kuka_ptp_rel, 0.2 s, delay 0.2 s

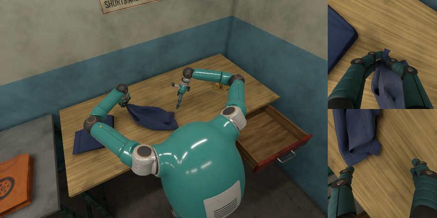R joints 80 67 -52 104 94 -81 90, 503 -173 923, 5 29 -96, 81 -57 -13, 126, tips 0 -75 146, 12 74 147, -12 74 147. L joints 100 56 -76 85 -106 71 -15, 658 183 935, 42 1 -91, 31 -94 14, 0, tips 0 10 146, 12 -4 147, -12 -5 147. Torso joints 440. Base. Camera -338 269 1871, 63 -24 -73, -43 -90 -8

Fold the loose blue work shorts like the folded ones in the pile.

R: PTP_REL {A1 4.60, A2 -2.75, A3 -4.90, A4 -1.11, A5 -1.05, A6 -2.01, A7 -0.85}
L: PTP_REL {A1 -0.14, A2 -0.12, A3 -0.06, A4 -0.11, A5 -0.03, A6 -0.08, A7 0.00}
